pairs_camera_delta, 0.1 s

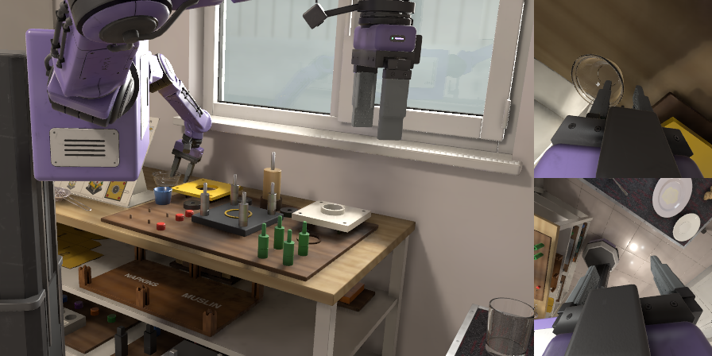R 141 -71 704, -4 97 24, 15 24 -96, 94. L -308 -7 1913, -34 89 29, 92 39 -10, 41. Base. Camera 515, 4 -97 -24

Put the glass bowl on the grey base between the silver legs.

R: position x=+0 y=+0 z=+0 | L: position x=-1 y=+1 z=+0 rotation rx=-0.1 ry=+0.0 rz=+0.1 grip=-40
